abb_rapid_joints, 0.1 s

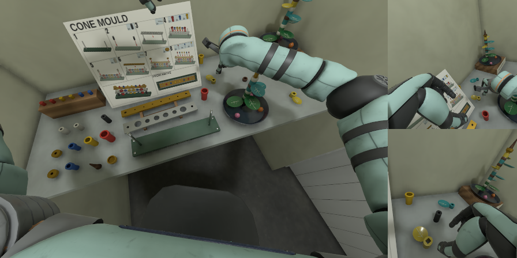R joints 88 36 -65 85 71 -98 141, 659 -38 99, 21 32 -92, 82 -57 0, 20, tips 12 17 104, 13 62 105, 6 37 62. L joints 97 69 -36 113 121 -107 111, 498 125 362, 0 -43 -90, -100 0 0, 21, tips 12 -16 105, 13 -62 105, 6 -36 62. Torso joints 169. Base. Camera 181 11 463, 45 8 -89, 12 -99 -3
T_ROB_R: MoveAbsJ [88.4,35.6,-65.2,85.3,70.6,-98.4,140.8], vmax, fine, tool0;
T_ROB_R: g_MoveTo 20.1;
T_ROB_R: Set_thumb [12.1,16.8,104.2];
T_ROB_R: Set_index [12.5,62.2,105.3];
T_ROB_R: Set_middle [5.7,36.8,61.8];
T_ROB_L: MoveAbsJ [97.4,69.0,-35.5,112.7,120.9,-106.9,110.9], vmax, fine, tool0;
T_ROB_L: g_MoveTo 21.0;
T_ROB_L: Set_thumb [12.3,-15.8,104.6];
T_ROB_L: Set_index [13.0,-62.3,105.4];
T_ROB_L: Set_middle [5.6,-36.5,61.8];
Set_torso [169.2];
Set_base [0.0,0.0,0.0];

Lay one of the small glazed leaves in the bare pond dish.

T_ROB_R: MoveAbsJ [85.5,32.7,-66.7,84.1,64.8,-96.6,145.5], vmax, fine, tool0;
T_ROB_R: g_MoveTo 20.3;
T_ROB_R: Set_thumb [12.2,16.8,104.3];
T_ROB_R: Set_index [12.5,61.6,105.3];
T_ROB_R: Set_middle [5.7,36.9,61.9];
T_ROB_L: MoveAbsJ [97.6,69.0,-35.6,112.8,121.1,-107.0,111.1], vmax, fine, tool0;
T_ROB_L: g_MoveTo 21.3;
T_ROB_L: Set_thumb [12.4,-15.6,104.6];
T_ROB_L: Set_index [13.0,-61.8,105.4];
T_ROB_L: Set_middle [5.6,-36.5,61.9];
Set_base [0.1,0.1,0.0];
